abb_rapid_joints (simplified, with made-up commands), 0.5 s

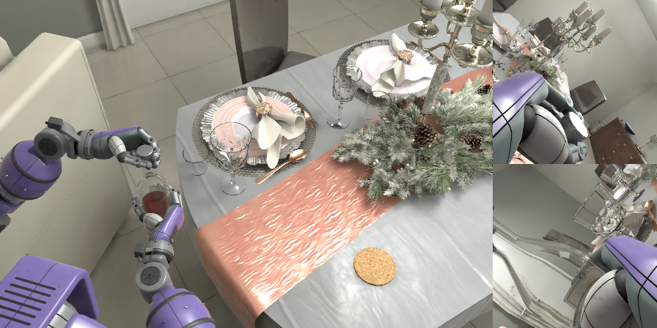R joints 23 65 -23 137 136 34 5, 482 -166 910, 59 81 -1, 81 -59 -2, 51, tips 14 13 123, 20 80 124, 4 79 124, -14 81 122. L joints 81 4 -39 103 73 -51 66, 461 -206 1063, -48 -87 -7, -88 48 0, 0, tips 16 -38 121, 24 -55 122, 5 -50 122, -11 -45 57. Torso joints 312. Camera -66 -569 1785, 61 19 -77, 28 -96 -1
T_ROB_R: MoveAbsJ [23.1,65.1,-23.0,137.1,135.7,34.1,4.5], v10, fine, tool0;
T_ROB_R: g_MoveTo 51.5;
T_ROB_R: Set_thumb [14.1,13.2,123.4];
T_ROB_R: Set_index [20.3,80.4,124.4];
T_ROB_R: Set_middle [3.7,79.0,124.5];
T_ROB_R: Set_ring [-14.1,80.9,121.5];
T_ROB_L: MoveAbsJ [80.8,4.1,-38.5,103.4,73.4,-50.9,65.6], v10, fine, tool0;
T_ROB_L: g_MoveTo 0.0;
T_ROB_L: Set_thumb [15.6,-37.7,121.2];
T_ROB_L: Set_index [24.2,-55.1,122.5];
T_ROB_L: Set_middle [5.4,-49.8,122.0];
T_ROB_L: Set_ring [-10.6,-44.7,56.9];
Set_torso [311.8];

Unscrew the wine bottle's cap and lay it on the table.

T_ROB_R: MoveAbsJ [25.3,62.5,-26.3,139.3,138.3,42.2,-1.8], v30, fine, tool0;
T_ROB_R: g_MoveTo 36.3;
T_ROB_R: Set_thumb [19.2,49.2,116.4];
T_ROB_R: Set_index [20.2,57.7,121.0];
T_ROB_R: Set_middle [4.0,69.0,122.1];
T_ROB_R: Set_ring [-13.5,72.9,120.3];
T_ROB_L: MoveAbsJ [78.5,6.2,-44.8,115.5,39.9,-48.0,95.3], v100, fine, tool0;
T_ROB_L: Set_thumb [17.4,-65.2,107.7];
T_ROB_L: Set_index [19.5,-37.4,113.9];
T_ROB_L: Set_middle [5.4,-48.4,120.9];
T_ROB_L: Set_ring [-10.4,-43.0,55.4];
